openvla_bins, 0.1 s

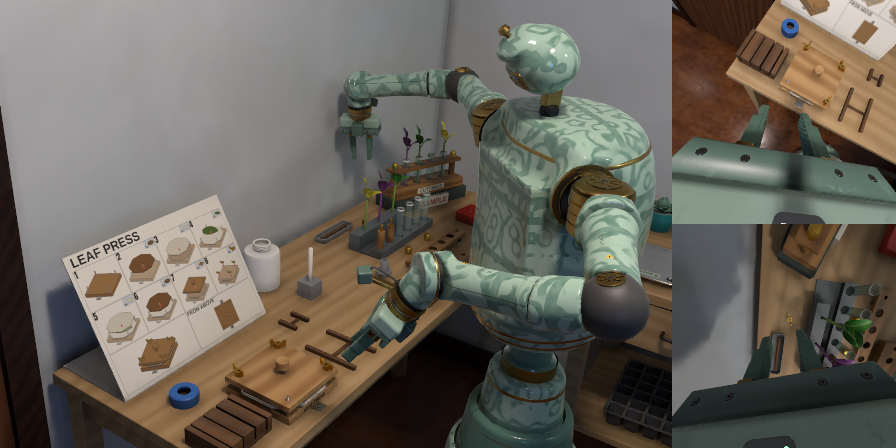R 75 -202 2193, 6 86 50, 97 8 -24, 34. L 32 212 1308, -60 62 50, 32 -39 86, 42. Base. Camera 1759, 4 -91 -42

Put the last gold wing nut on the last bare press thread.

128 142 134 128 128 128 79 128 128 128 128 128 128 97 128 128 128
